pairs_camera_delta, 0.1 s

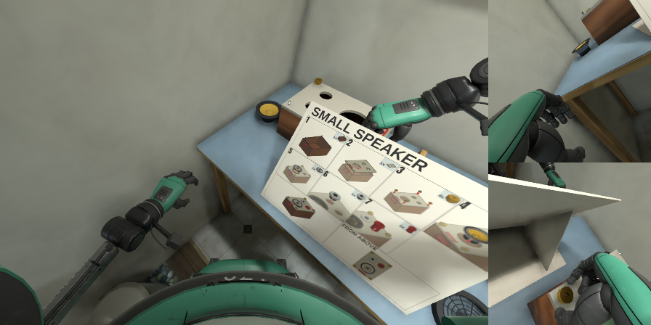R 331 -45 482, 2 57 82, -97 -18 15, 25, tips 15 19 124, 15 74 125, 6 44 74, -10 40 66, -21 39 60. L -172 94 581, 15 19 97, -34 93 -13, 46, tips 15 -17 124, 21 -77 125, 4 -77 125, -13 -77 121, -27 -79 109. Base. Head 0 50. Camera 527, -1 -56 -83

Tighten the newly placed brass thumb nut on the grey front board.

R: position x=+0 y=+0 z=+0 grip=-7 thumb thumb_x=+0 thumb_y=+5 thumb_z=+0 index index_x=+0 index_y=-5 index_z=+0 middle middle_x=+0 middle_y=+0 middle_z=+0 ring ring_x=+0 ring_y=+0 ring_z=-1 little little_x=+0 little_y=+0 little_z=+0 | L: position x=+0 y=+0 z=+0 grip=+1 thumb thumb_x=+0 thumb_y=+0 thumb_z=+0 index index_x=+0 index_y=-1 index_z=+1 middle middle_x=+1 middle_y=+0 middle_z=+0 ring ring_x=+0 ring_y=+0 ring_z=+0 little little_x=+0 little_y=+0 little_z=+0 | base forward=+0 left=+0 turn_left=+0.0
